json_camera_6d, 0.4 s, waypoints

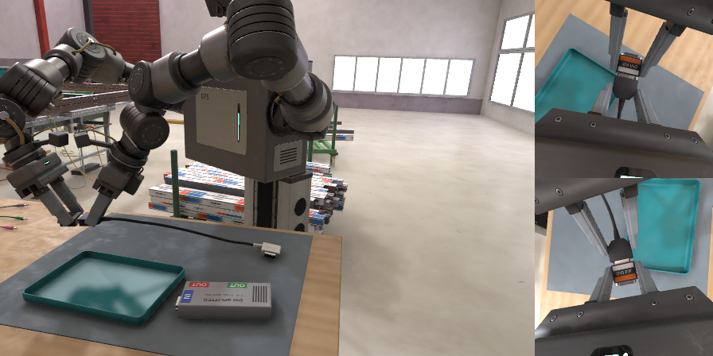R -388 72 749, 47 83 29, 7 29 -95, 39. L -339 73 754, -52 83 21, -9 -30 95, 39. Base. Camera 404, 3 -95 -30
{"right": {"position": [-0.388, 0.072, 0.749], "rotation": [0.879, -0.470, -0.076, 0.075, 0.293, -0.953], "gripper": 0.039}, "left": {"position": [-0.339, 0.073, 0.754], "rotation": [-0.846, -0.481, -0.229, -0.090, -0.296, 0.951], "gripper": 0.039}, "base": [0.000, 0.000, 0.000]}

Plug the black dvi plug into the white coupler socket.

{"right": {"position": [-0.388, 0.071, 0.748], "rotation": [0.881, -0.467, -0.076, 0.073, 0.294, -0.953], "gripper": 0.001}, "left": {"position": [-0.339, 0.073, 0.753], "rotation": [-0.845, -0.482, -0.234, -0.091, -0.300, 0.949], "gripper": 0.059}, "base": [0.000, 0.000, 0.000]}
